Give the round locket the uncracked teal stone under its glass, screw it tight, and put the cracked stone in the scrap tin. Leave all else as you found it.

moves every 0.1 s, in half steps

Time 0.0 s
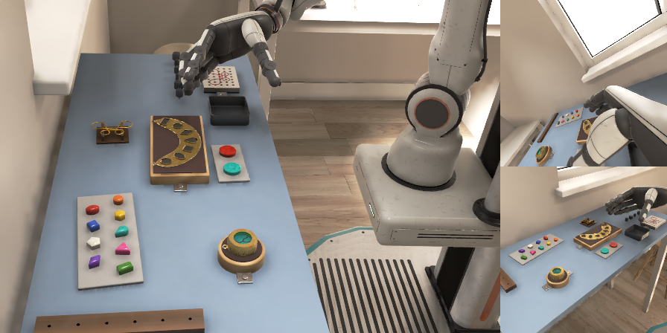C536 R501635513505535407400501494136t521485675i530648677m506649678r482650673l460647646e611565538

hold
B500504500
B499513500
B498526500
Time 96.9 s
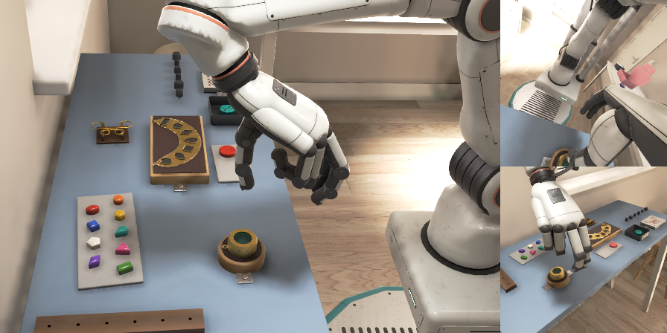C536 R523638435500600500599500488087t521513676i533620678m509621678r486558594l470556585e588572463

R504500501
hold
hold
hold
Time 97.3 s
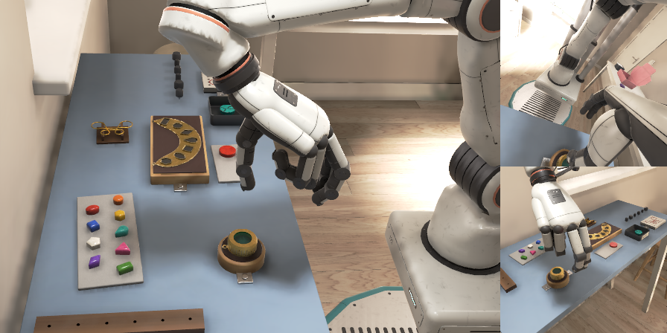C536 R523639435500600500599500488087t521513676i533620678m509621678r486558594l470556585e588572463

hold
hold
hold
hold
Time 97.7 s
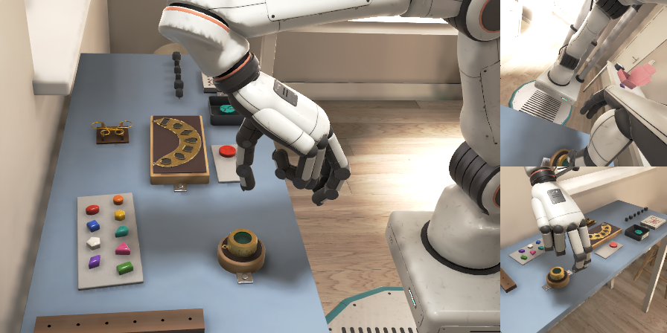C536 R523638435500600500599500488087t521513676i533620678m509621678r486558594l470556585e588572463

hold
hold
hold
hold
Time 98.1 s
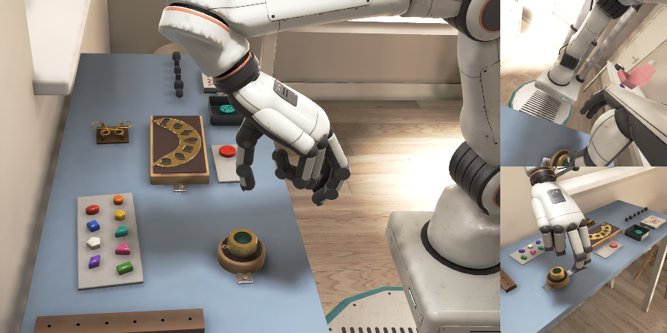C536 R523638435500600500599500488087t521513676i533620678m509621678r486558594l470556585e588572463

done
